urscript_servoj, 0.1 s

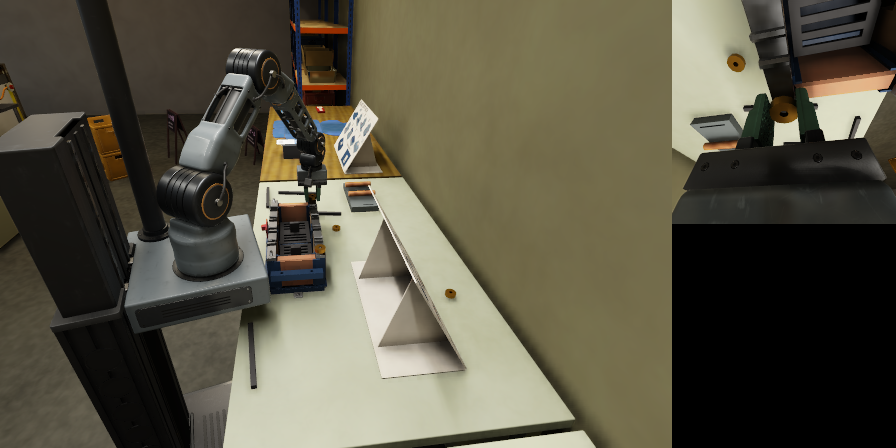R joints -43 40 100 0 40 145, 410 322 139, 0 0 -100, -98 21 0, 27. Torso joints 579. Base. Camera 97 -736 682, 31 80 -51, 94 -35 2
servoj([-0.7438, 0.6979, 1.7374, -0.0002, 0.7030, 2.5261])
rq_move(182)
set_torso([0.579])
set_base([0.000, 0.000, 0.0000])

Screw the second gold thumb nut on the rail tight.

servoj([-0.7415, 0.6909, 1.7434, 0.0026, 0.7010, 2.8342])
rq_move(255)
